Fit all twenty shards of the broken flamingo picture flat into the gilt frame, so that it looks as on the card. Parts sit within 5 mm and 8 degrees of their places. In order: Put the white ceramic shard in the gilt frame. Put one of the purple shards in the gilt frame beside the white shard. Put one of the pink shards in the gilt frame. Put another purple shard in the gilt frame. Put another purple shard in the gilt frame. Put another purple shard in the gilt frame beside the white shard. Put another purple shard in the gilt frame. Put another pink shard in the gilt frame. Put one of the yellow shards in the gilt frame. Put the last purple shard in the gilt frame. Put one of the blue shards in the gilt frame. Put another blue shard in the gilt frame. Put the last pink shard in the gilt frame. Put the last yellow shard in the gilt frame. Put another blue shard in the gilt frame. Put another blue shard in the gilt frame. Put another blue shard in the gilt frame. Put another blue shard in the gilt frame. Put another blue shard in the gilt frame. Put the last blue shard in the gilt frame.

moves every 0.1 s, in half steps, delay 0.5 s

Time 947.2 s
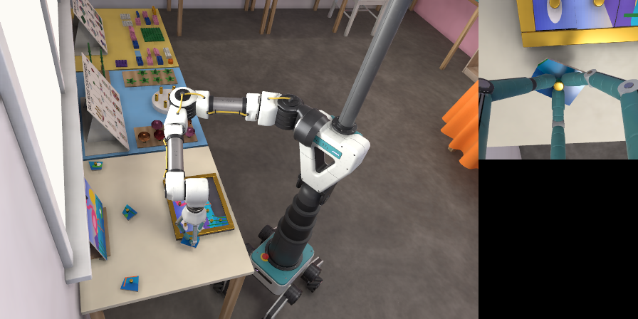C546 R506817440499600499598500480008t500490699i510505699m492505699e486726524

R548498575502394499500
R548498575502394499500
R546498577502396501500
R546498577500396500500
R546498577500396500500
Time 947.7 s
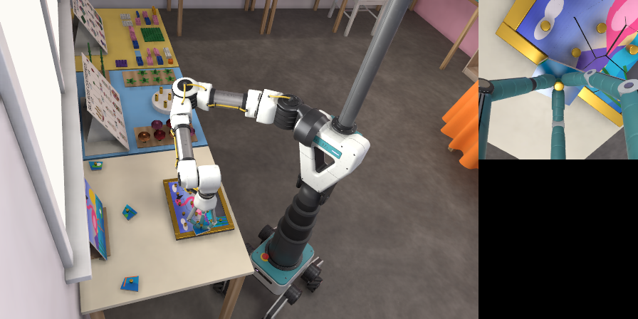C546 R514817455500600500589501545008t500490699i510505699m492505699e488724537

R543498570501402498500e523494568
R538496560501416498500e522488558
R527502545500438500500e519494545
R519510528500460500500e513500530
R512520516502476501500
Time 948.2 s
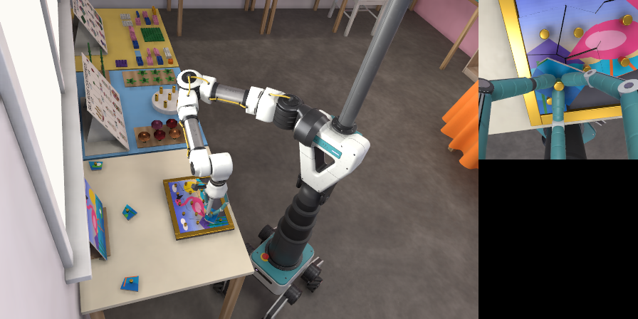C546 R524817472500600500528500596008t500490699i510505699m492505699e491724550

R506526508
R503526503
R504516501500500500500
hold
hold
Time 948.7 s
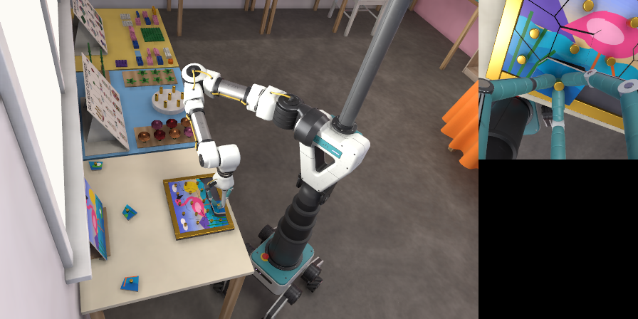C546 R530818482500600500479500598008t500490699i510505699m492505699e494723560

hold
R504502499500498500500
R504508499500496500500
R504514499
R502516499
